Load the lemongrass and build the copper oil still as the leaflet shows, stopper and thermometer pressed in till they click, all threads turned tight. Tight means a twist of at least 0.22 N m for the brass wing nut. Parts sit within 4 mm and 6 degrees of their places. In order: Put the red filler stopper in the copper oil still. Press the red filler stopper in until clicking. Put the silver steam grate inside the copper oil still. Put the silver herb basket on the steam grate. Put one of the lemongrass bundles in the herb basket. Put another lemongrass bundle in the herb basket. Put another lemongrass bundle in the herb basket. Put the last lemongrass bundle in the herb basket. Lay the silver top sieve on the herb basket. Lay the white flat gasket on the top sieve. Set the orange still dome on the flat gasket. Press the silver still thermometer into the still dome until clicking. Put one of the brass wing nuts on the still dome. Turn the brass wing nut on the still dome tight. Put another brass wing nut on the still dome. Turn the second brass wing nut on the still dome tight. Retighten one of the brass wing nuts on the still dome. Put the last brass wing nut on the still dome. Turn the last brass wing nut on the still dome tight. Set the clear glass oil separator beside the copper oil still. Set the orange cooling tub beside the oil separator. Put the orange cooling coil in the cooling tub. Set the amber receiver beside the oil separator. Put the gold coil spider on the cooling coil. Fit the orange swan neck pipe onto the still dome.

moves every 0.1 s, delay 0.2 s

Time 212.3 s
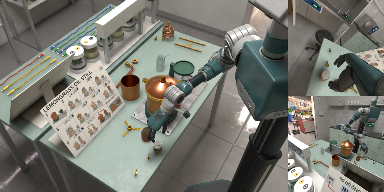C547 R511787452500600500419500442054t515512624i524582626m506582625r490540566l479539559e595726515

R500511499
R501503499500500500500
R501500499
hold
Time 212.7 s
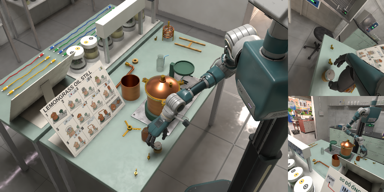C547 R511794452500600501418500443054t515512624i524582626m506582625r490540566l479539559e596728512

hold
hold
R501509499
R502519499
R502519499
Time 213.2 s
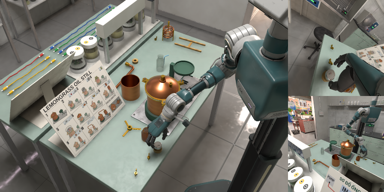C547 R511794452500600501418500443054t515512624i524582626m506582625r490540566l479539559e596728512

R501513499
R500507499
hold
hold
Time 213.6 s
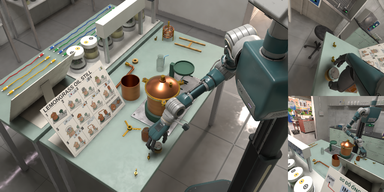C547 R512801452500600501418501443054t515512624i524582626m506582625r490540566l479539559e596730510

hold
Rt500505500i500495500m500495500
hold
Rt500505500i500495500m500495500
Rt500504500i500494500m500495500
Rt500504500i500494500m500495500
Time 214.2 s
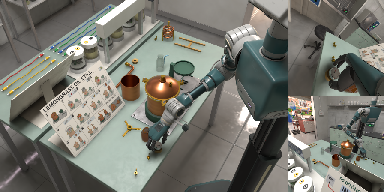C547 R512801452500600501418501443047t515516624i524578626m506578625r490540566l479539559e596730510

Rt500504500i500494500m500495500
Rt500504500i500493500m500495500
Rt500505500i500493500m500495500
Rt501504499i499497499m500499499
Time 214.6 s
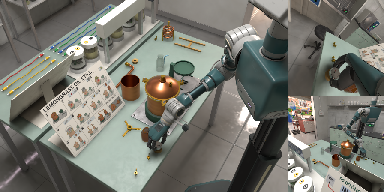C547 R512801451500600501418501443035t515520625i524570626m506572625r490540566l479539559e596730510

Rt501513497i499495498m500496498r500500498l500500498
Rt502522494i498491497m499493497r500500497
Rt502522494i499489497m499491497r500500497l501500497
Rt502522495i498488497m500490497r500500497
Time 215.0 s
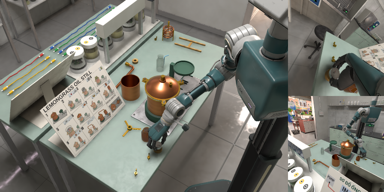C547 R512801452500600501418501443033t515522624i524569626m506570625r490540565l479539558e596730510

Rt502521495r500500497l501501498
Rr500500497l500500498
Rr500500497l500500498
hold
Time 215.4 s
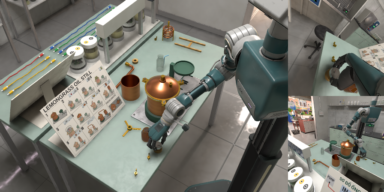C547 R512801452500600501418501443032t515523624i524569626m506570625r490540562l479540555e596730510

R501494500r500501497l500501498
R501485500
R500477499
R500474499r500501499l500501498
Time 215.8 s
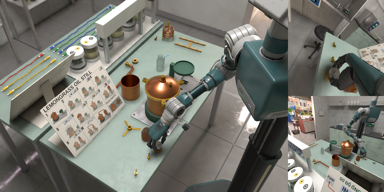C547 R512800452500600501418501443032t515523624i523569626m506570625r490540558l479540553e596730510

R501476499
R501480499
R501486499r499501499
hold
